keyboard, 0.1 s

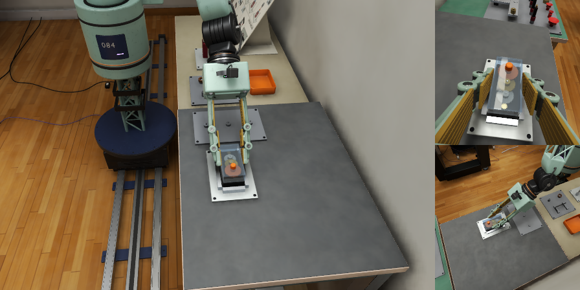R 47 618 573, 9 64 -76, -99 0 -11, 55. Base. Camera 684, 1 71 70, 100 -2 0

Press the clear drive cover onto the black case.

> f2 x11
